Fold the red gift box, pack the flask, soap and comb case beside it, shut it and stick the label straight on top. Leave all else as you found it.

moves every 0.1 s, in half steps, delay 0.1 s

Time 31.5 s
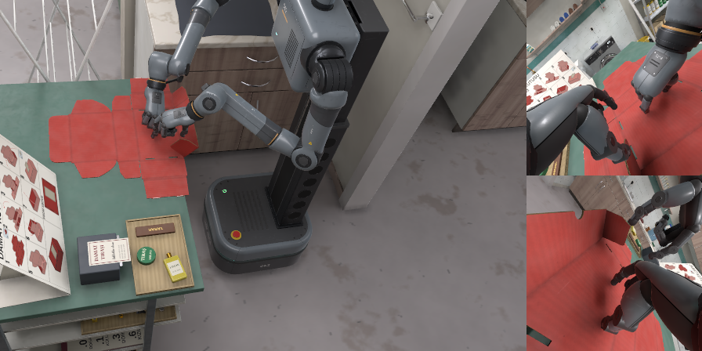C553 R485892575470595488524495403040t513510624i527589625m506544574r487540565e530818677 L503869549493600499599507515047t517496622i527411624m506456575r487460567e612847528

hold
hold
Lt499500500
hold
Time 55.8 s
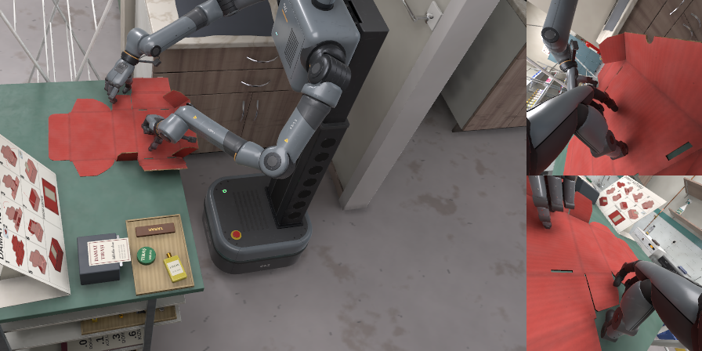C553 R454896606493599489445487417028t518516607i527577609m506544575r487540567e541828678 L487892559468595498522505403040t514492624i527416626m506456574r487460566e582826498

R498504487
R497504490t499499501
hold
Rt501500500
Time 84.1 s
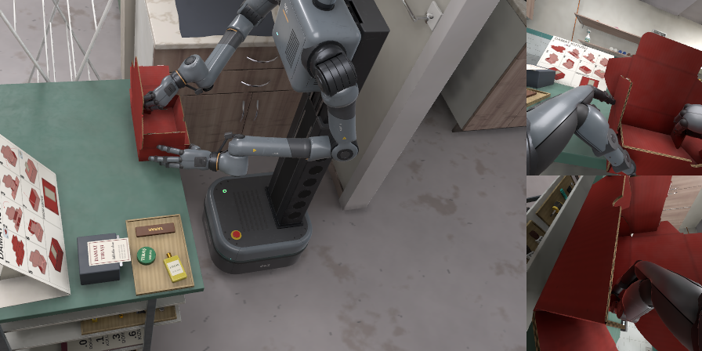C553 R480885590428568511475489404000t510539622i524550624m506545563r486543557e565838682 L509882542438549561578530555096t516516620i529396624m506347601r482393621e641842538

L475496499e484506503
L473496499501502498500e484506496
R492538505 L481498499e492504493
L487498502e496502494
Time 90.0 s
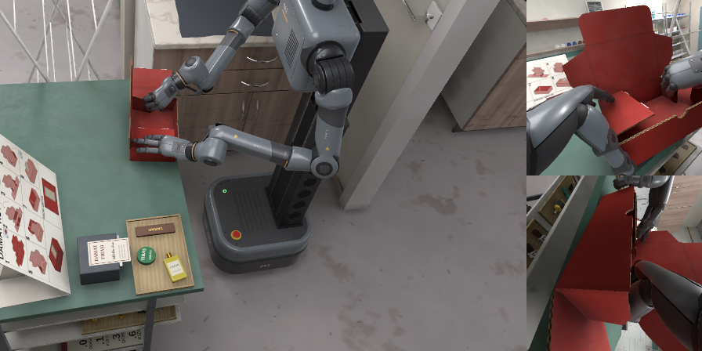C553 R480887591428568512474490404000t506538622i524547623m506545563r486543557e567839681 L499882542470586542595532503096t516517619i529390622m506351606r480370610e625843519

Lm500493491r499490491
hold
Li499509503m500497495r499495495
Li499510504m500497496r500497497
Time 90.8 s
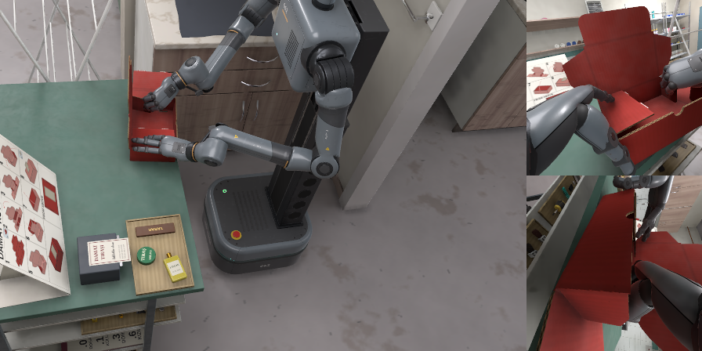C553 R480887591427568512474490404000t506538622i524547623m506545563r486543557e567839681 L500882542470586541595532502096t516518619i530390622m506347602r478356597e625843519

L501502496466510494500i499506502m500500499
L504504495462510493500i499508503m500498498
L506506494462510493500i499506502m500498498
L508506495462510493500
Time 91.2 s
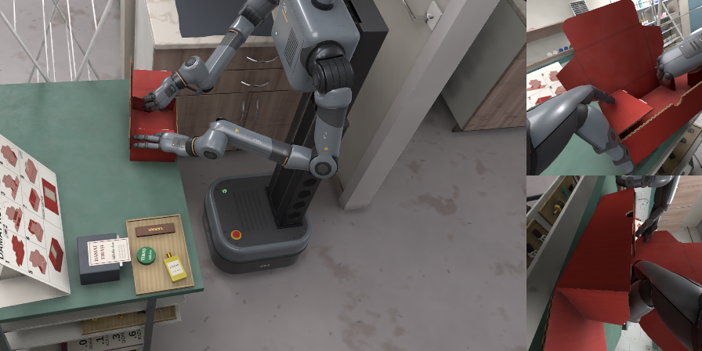C553 R480887592428568512474490404000t506538622i524547623m506545563r486543557e567839681 L500881541473594522595530489096t516516619i529392623m506347601r478356597e624843519

L510506497462510493500
L506506500462512493500
L504508501470510494500i500504501
L502510501i500501501
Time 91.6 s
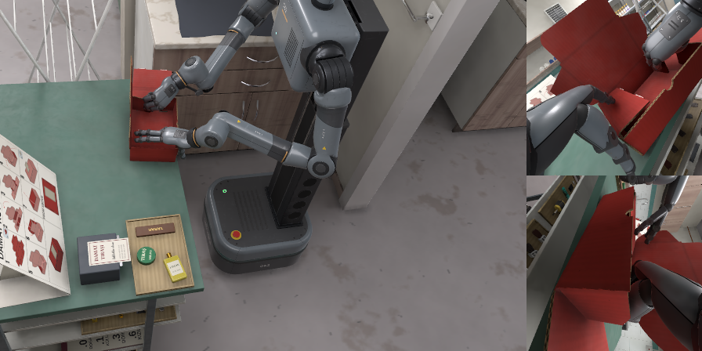C553 R480887592428568512474490404000t506538622i524547623m506545563r486543557e567839681 L502880540476597498594523475096t516516620i529394623m506347601r478356597e622843519

Li500499499
Li500498499
L499510497499502496500i500502501
Li499505502
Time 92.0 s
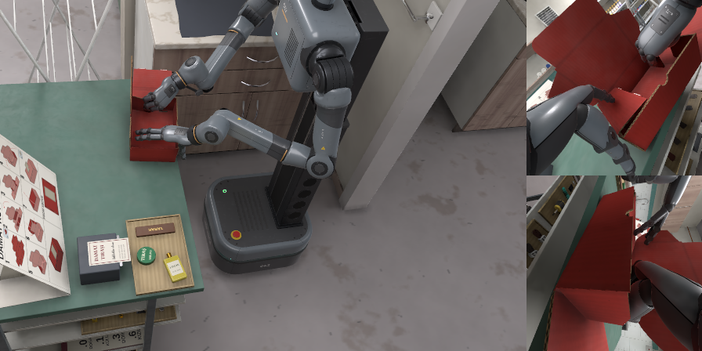C553 R480887591428568512474490404000t506538622i524547623m506545563r486543557e567839681 L502880540476597496594522474096t516516620i529390622m506347601r478356597e622843518

L498508499
R496502499500500500500 L496504499500500500500
Li499505502
Li499505502
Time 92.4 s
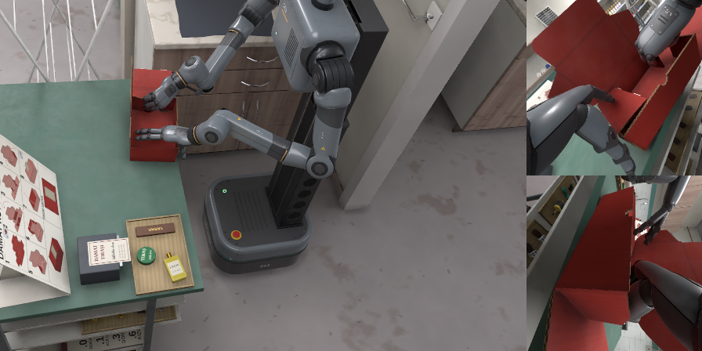C553 R479886592427568512474489404000t508537622i524547623m506545563r486543557e567839681 L502880540476597496594523474096t516515620i529392623m506347601r478356597e623843519

Li499505502
R499508497t511528488i498477486 Li499505502
L501506498497500497500i499506502
L503508499487506495500
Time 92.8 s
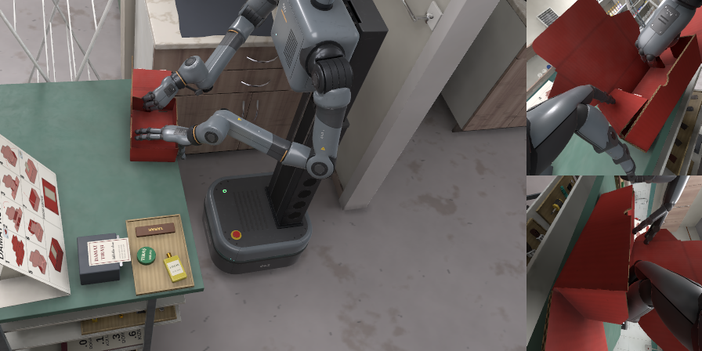C553 R479886591427568512474489404000t508538622i524547623m506545563r486543557e567839681 L502879540475597496594523473096t516515620i529394624m506347601r478356597e623843519

L504510501475512493500i500504501
L507512505469516491500
L507512505467518492500
L506512502470522495500i499505502
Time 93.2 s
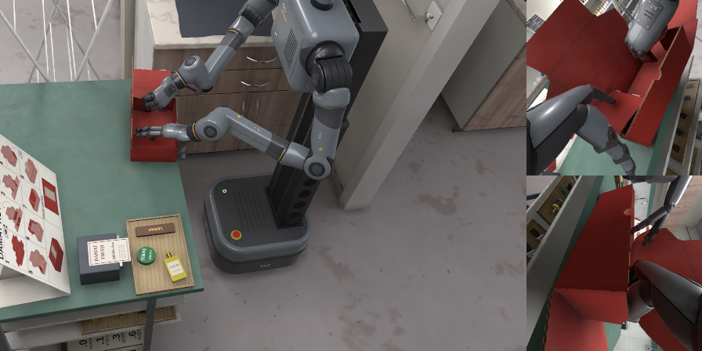C553 R479886591427568512474489404000t508538622i524547623m506545563r486543557e567839681 L502880540477596481591514462096t516515620i529395624m506347601r478356597e619843516

L503512499474526497500i499505502
L501510496475528499500
L499510496477530500500i500504501
L496510494478530501500i500499500
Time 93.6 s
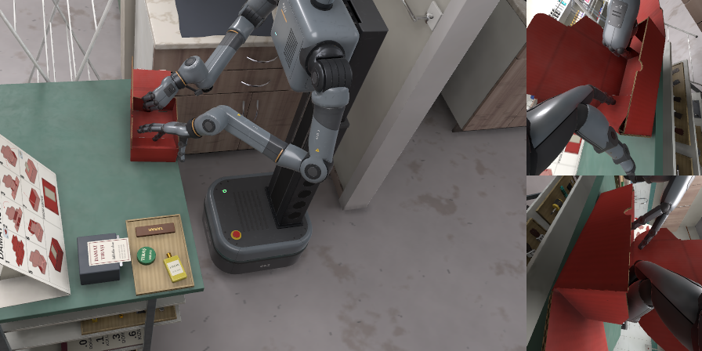C553 R479886591427568512474489404000t508538622i523547623m506545563r486543557e567839681 L503880540472590467582505443096t516515620i529398625m506347601r478356597e617840509

L495512492482530504500i501495498
L491514490485532507500i501491497
L487516489490534509500i501492497
L483516488492534510500i501493497
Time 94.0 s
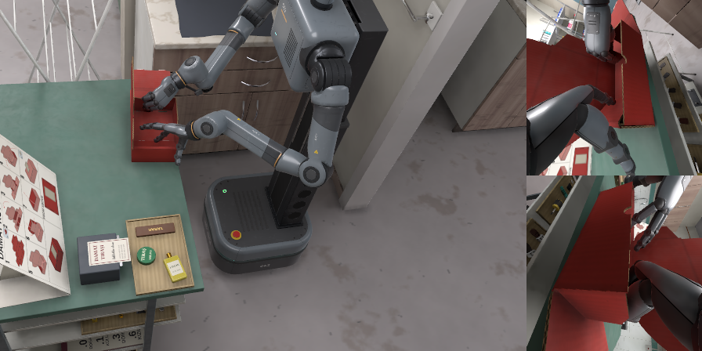C553 R479886591427568512474489404000t508538622i523547623m506545563r486543557e567839681 L500882539460584464567500425096t516515620i529394623m506347601r478356597e614834500

L482514485492534510500
L482514485492534510500i500501500
L482516485494534511500i500503501
L478518484494534511500i500504502
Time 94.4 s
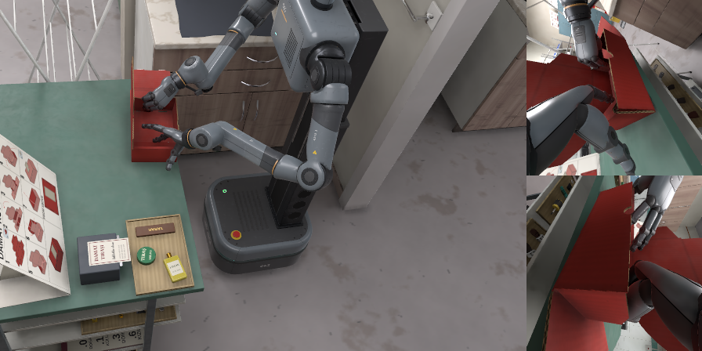C553 R479886591427568512474489404000t508538622i523547623m506545563r486543557e567839681 L497884537447579471548500412096t516515620i529391622m506347601r478356597e611828493

L471520481496534511500
L466522481498534512500
L465522479496532511500
Rt510528488 L475514480497520508500i500503501
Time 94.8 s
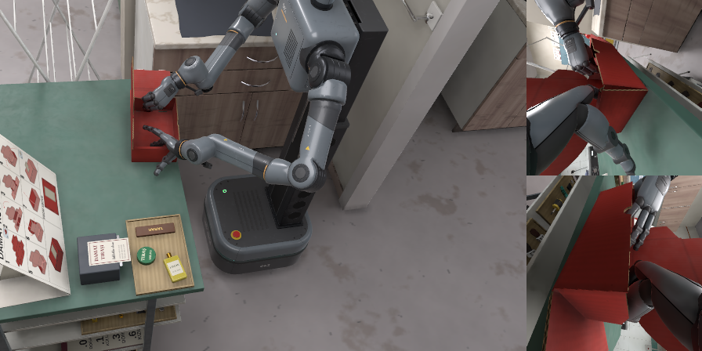C553 R479886591427568512474489404000t508538622i523547623m506545563r486543557e567839681 L490888534432572486521500402096t516515620i529393623m506347601r478356597e596812481

hold
Li500504501
Li499505502
Lt500496502i500504501m500517514r502517514
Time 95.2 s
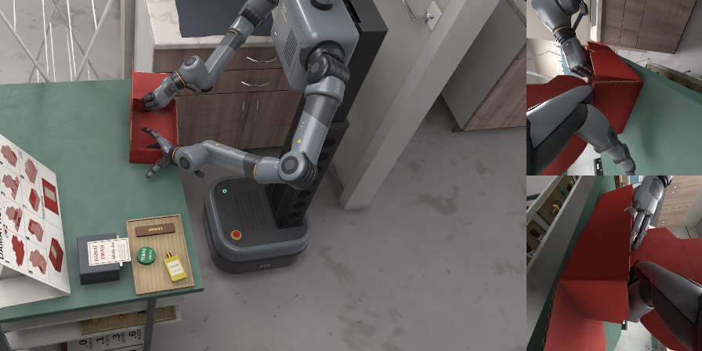C553 R479886591427568512474489404000t507538622i523547623m506545563r486543557e567839681 L487888533430571490515500401096t516515620i529394623m506347601r478356597e593809480

L499506496t500487503m500554523r505545524
L497506497499500502500t500483503m500555520r505546520
L497504497r503531509
L497504497m500514501r501515501
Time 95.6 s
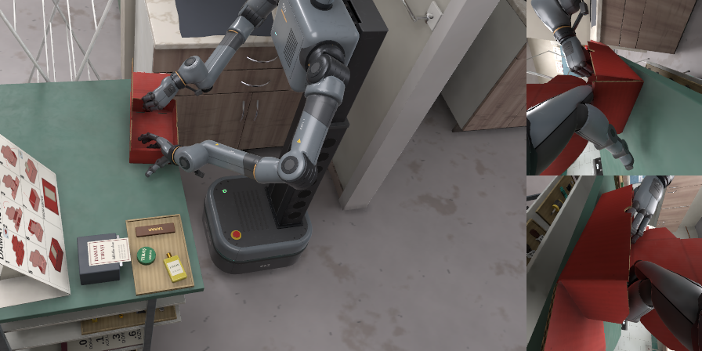C553 R479886591427568512474489404000t507538622i523547623m506545563r486543557e567839681 L487888533430571490515500401095t516505623i529396624m506392624r482394620e593809480

L494504498499500504500m500510500r501512500
Lt500497498m500503500r501513500
L496504499t500493499i500502501m500499500r501513500
L496502499t500490500r500505500
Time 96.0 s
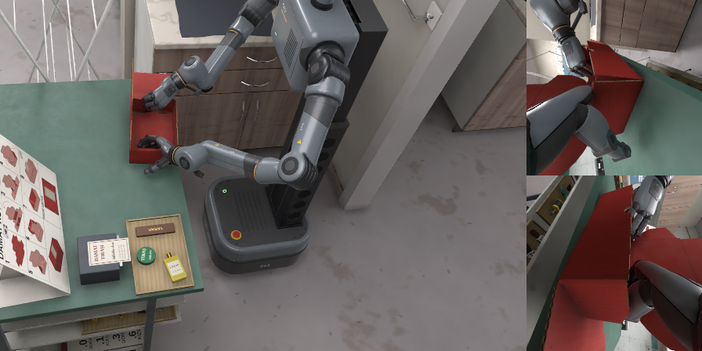C553 R479886591427568512474489404000t507538622i523547623m506545563r486543557e567839681 L487888533429569489515500401077t517495624i529397624m506406624r484416621e593810481

L496502499499500502500t500499500i500504501m500502500r499492500
L494502498t501493500i499509502m500505500
L494502498499498502500t501484499i499515503m500509500
Lt502473497i499519503m500510500
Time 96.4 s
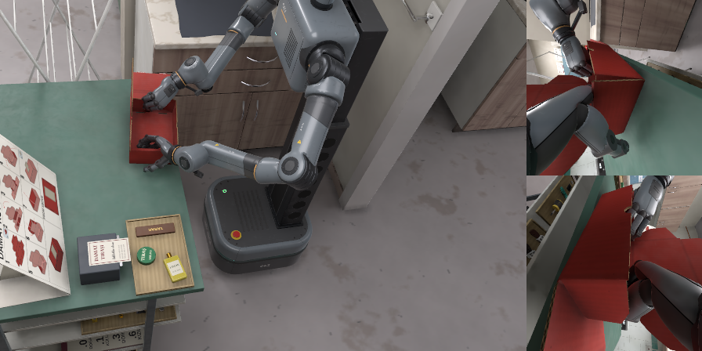C553 R479886591427568512474489404000t507538622i523547623m506545563r486543557e567839681 L486888533428569489515500401070t517490624i529399625m506407624r484412621e593810481

L497502501r500501500
L497500501499500502500t501481494i499519498m500512499r500505500
L497502501t501487495i499517497m500512499
Li499515496m500511498r500505500
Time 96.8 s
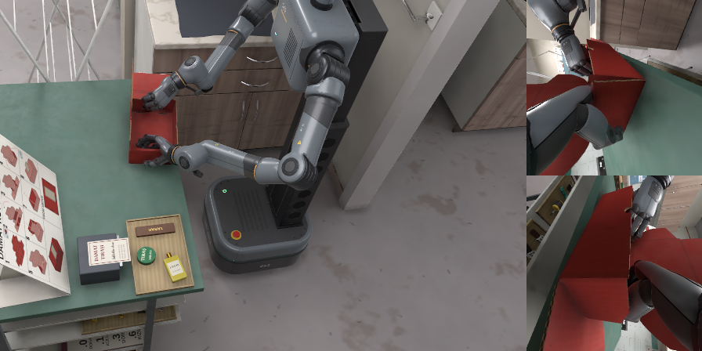C553 R479886591428568512474489404000t507539622i523547623m506545563r486543557e567839681 L486888533428568489515500401024t519461619i527419627m506421624r484412621e594812482

R499506502 L498502499t498523506i500504499m500502501r501511500
L499502502t498533506i500498500m500496502r501508500
L499504502i500497500m500494502
Lt499512500i500498499m500496500
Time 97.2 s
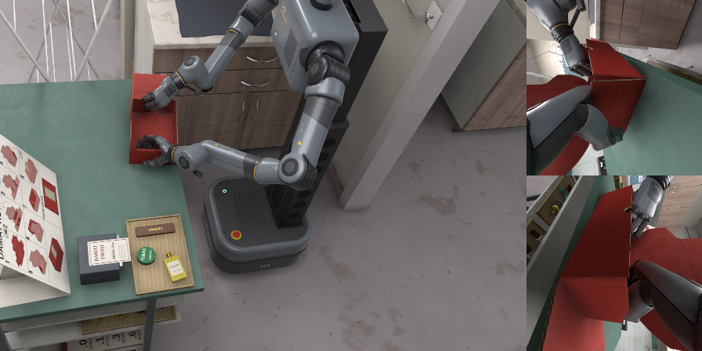C553 R479886591427568511474489404000t507539622i523547623m506545563r486543557e567839681 L486888534428568489515500401041t517481624i526423625m506424625r485422621e594812482

L499504502t500500499m500499499
L499504502
L499504502i500501500
L499504502t500499500
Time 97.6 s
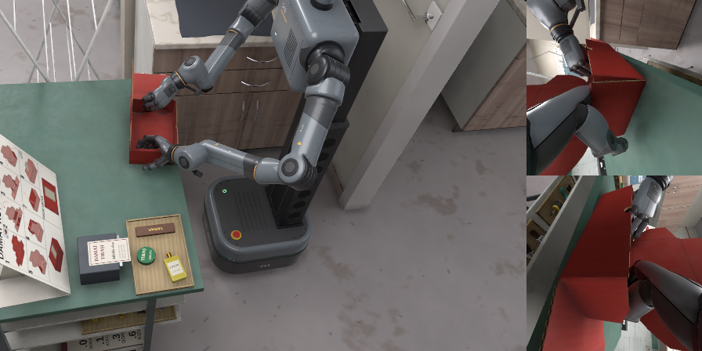C553 R479886591427568511474489404000t507539622i523547623m506545563r486543557e567839681 L486888534428568489515500401048t517486623i527420624m506422624r485422621e594813482

L499506502i500502501
hold
hold
Li500502500
Li500503500
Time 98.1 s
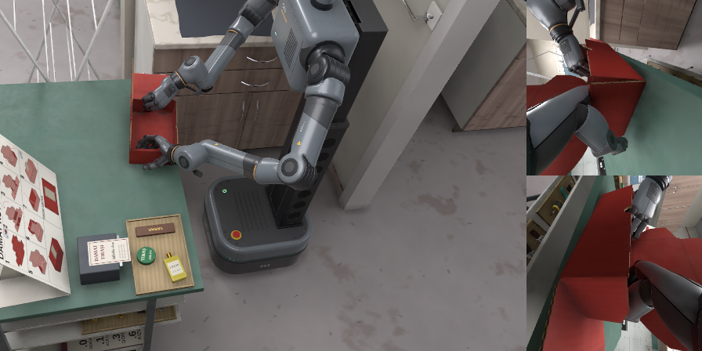C553 R479886591427568511474489404000t507539622i523547623m506545563r486543557e567839681 L486889535428568489515500401047t517485623i526421625m506422624r485422621e594813483

hold
hold
L498508499
L498512499
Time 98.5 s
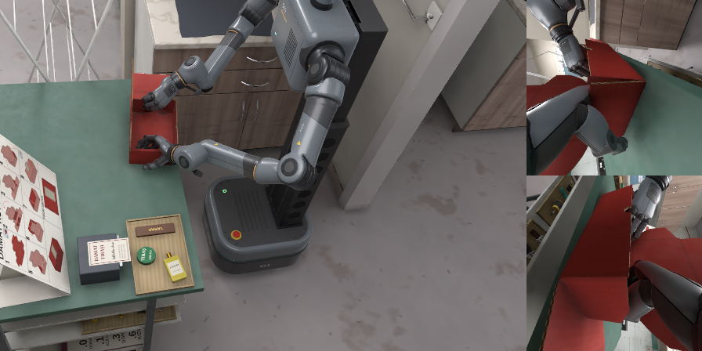C553 R479886591427568511474489404000t507539622i523547623m506545563r486543557e567839681 L485889535428568489515500401046t517485623i526422625m506422624r485422621e593813483

L500514500
R498500499500500500500 L498500499500500500500
L499500497
Li500501499
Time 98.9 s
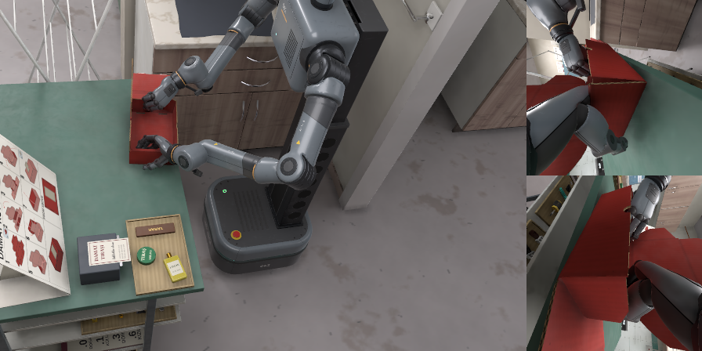C553 R479886591428568511474488404000t507539622i523547623m506545563r486543557e567839681 L485889535429569489515500401046t517485623i526422625m506422624r485422621e593812482

hold
hold
hold
L501500498499500502500t500497500i500500501m500502500r500502500
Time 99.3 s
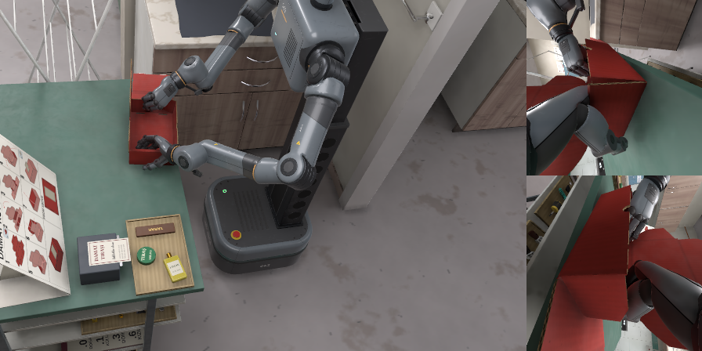C553 R479886591428568511474488404000t507539622i523547623m506545563r486543557e567839681 L485889535428569489515500401047t517485623i526422624m506422624r485422621e593813483

Lt500495500m500504500r500505500
Rt510526489 L500498500m500504500
Lt500496500m500504500r500505500
Lt500497500i500501499m500504500r500505500
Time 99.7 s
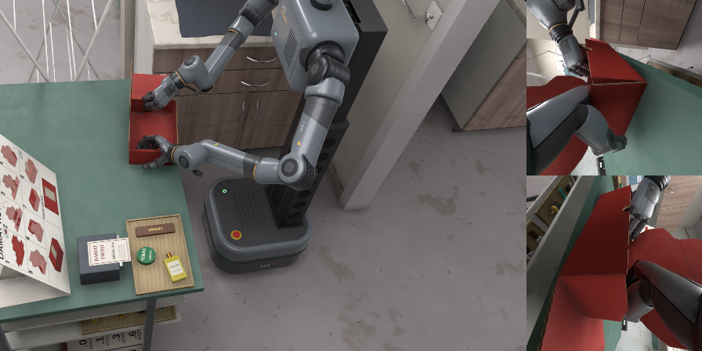C553 R479886591428568511474488404000t507539621i523547623m506545563r486543557e567839681 L486889535428568489515500401041t517480623i526421625m506425624r485427621e594813483

L499498497t500497500m500499500r500505500
Lt500497500m500499500r500504500
L501496498t500497500r500504500
Lt500497500i500500501r500499500
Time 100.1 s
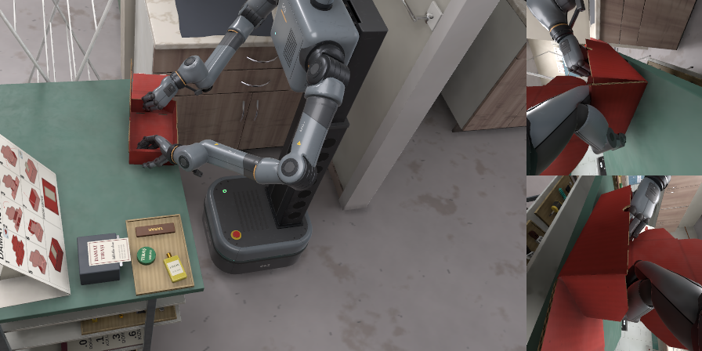C553 R479886591428568511474488404000t507539621i523547623m506545563r486543557e567839681 L486888535428568489515500401038t517477623i527421624m506425625r485431621e594813482

Lt500497500r500499500
L499498497t500497500
Lt500497500i500501499
L500496500i500501499
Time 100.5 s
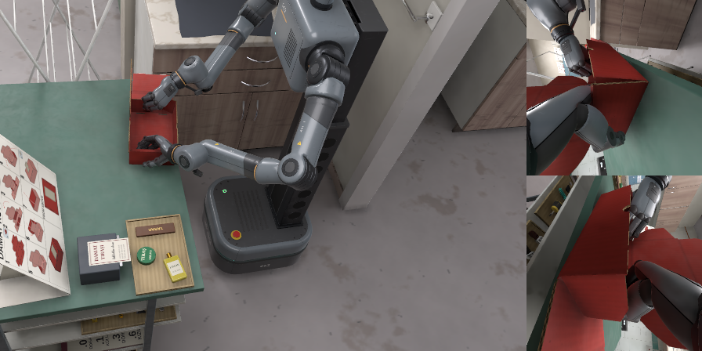C553 R479886591428568511474488404000t507539621i523547623m506545563r486543557e567839681 L486888534428568489515500401036t517474623i527420625m506424625r485430621e594813482

L500494500t500497500
Li500501500
L500496500i500500501
Lt499498500i500500501
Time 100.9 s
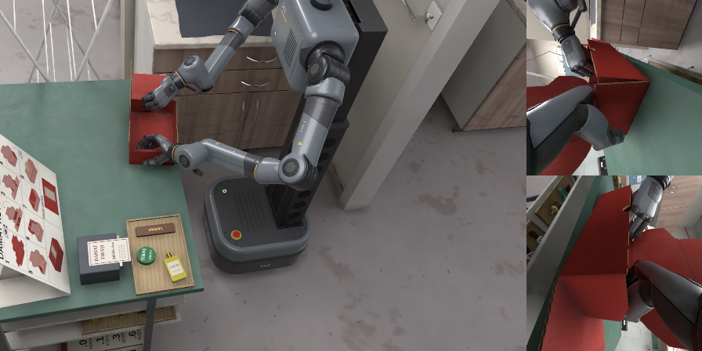C553 R479886591428568511474488404000t507539621i523547623m506545563r486543557e567839681 L486887534428568489515500401033t517471623i527419625m506424625r485430621e594812482

Li500501500
Li500500499
Lt500498500i500499499
Li500499500
Lt500498500
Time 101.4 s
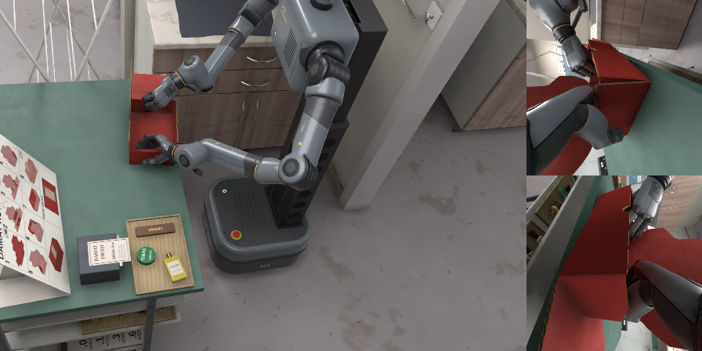C553 R479886591428568511474488404000t507539621i523547623m506545563r486543557e567839681 L486886534427568489515500401032t517468623i527417625m506424625r485430621e594812482

Lt500498500
hold
L501500498t500498500
L503500499
Lt500498500m500501500
Lm500501500
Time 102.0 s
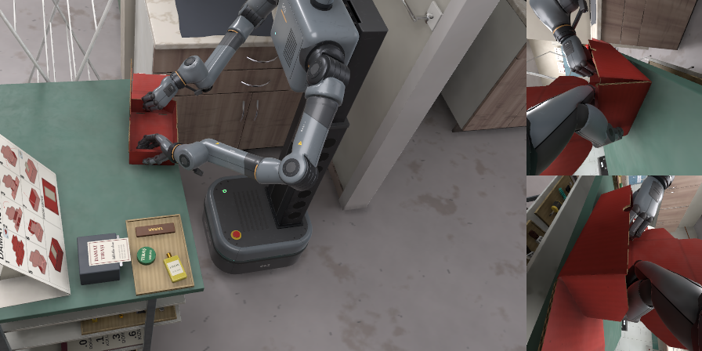C553 R479886591428568511474488404000t507539621i523547623m506545563r486543557e567839681 L486886534427568489515500401029t517466623i527417625m506423625r485430621e595812482

hold
Lt500498501
hold
L500500500t500497500
L500498500t500495500
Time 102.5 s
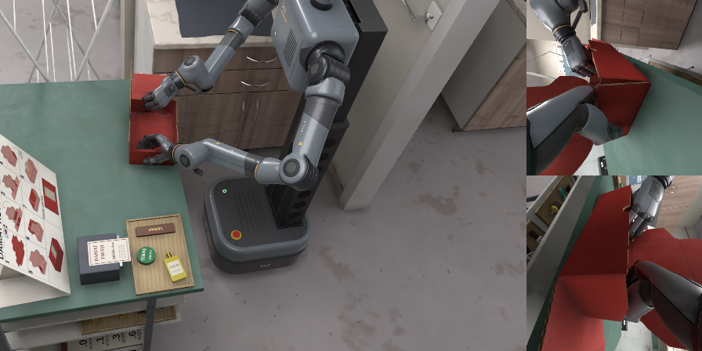C553 R479886591428568511474488404000t507539621i523547623m506545563r486543557e567839681 L486886534427568489515500401027t517464624i527417625m506423625r485430621e595812482

L501496498t500495498i500502500m500502499r500496500
Lt502485494i499509499m500506498
L500496500t503476488i499516498m500510497
Lt503474488i499516498m500510498
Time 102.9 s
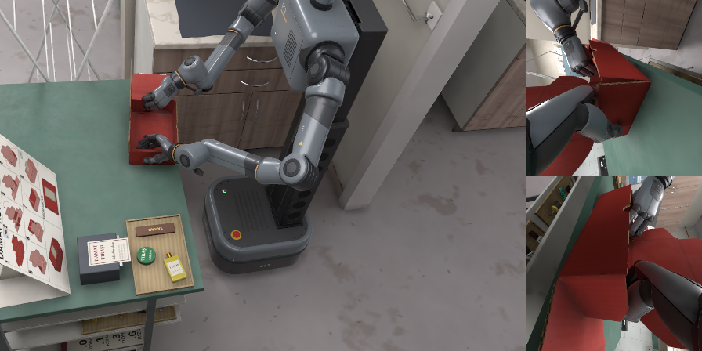C553 R479886591428568511474488404000t507539622i523547623m506545563r486543557e567839681 L486886534428568489516500401019t517458622i527420625m506425624r485427621e595812481

Lt502479490m500510498r500504499
Lt503483492i500508499m500510498
Lt503483492i500509498r500504499
Lt503482491m500510497
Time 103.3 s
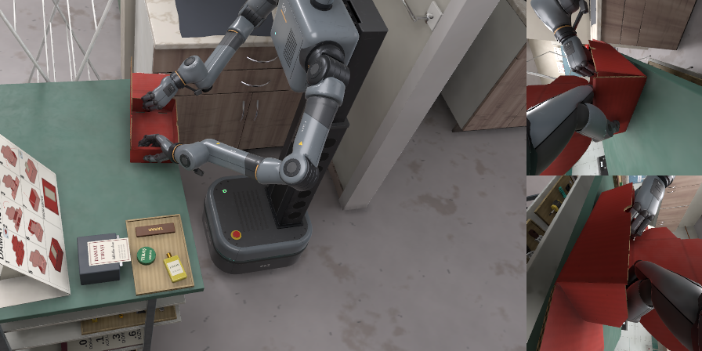C553 R479886591428568511474488404000t507538622i523547623m506545563r486543557e567839681 L486886534428568489515500401008t517452621i526428624m506428624r485428621e595811481

Lt503481491m500510497
L501500503504504501500r500503500
L502502501509510503500
L501502498511512506500
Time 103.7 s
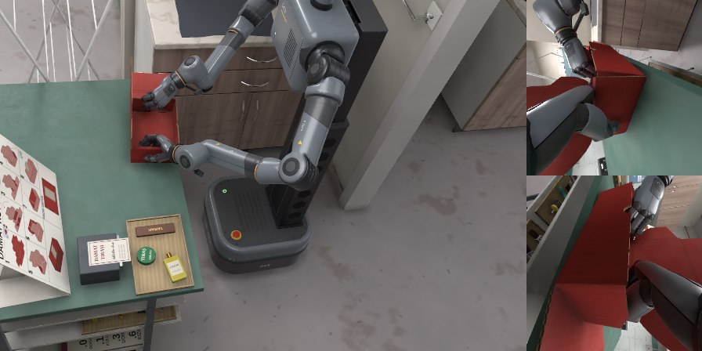C553 R479886591428568511474488404000t507538622i523547623m506545563r486543557e567839681 L487886534427568493512503401007t517452621i526428624m506429624r485429621e592807480

L500502494511510506500t503483492r500503499
L500502494511510504500t502488495i500504500m500508498
L501502492513512505500t502485493i500505499e448448498
L499502491513514505500t503481491i500506499m500508497e450454503
